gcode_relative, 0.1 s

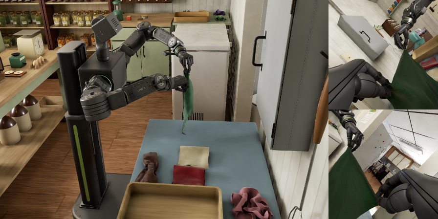R 461 -123 1054, 36 40 -84, 56 63 54, 0, tips 13 38 102, 19 46 105, 4 44 104, -8 36 47, -19 35 43. L 459 123 1054, 25 -47 -85, -40 75 -53, 0, tips 12 -35 106, 22 -43 106, 2 -39 106, -8 -36 47, -18 -35 43. Base. Camera 561 -1469 1675, -13 87 -47, 99 13 -3

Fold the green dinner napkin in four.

T1 G91 G1 X1.1 Y-1.5 Z-5.6 A0.0 B0.2 C0.0 S0.0
T2 G91 G1 X1.7 Y-1.8 Z-5.2 A0.1 B0.0 C-0.2 S0.2
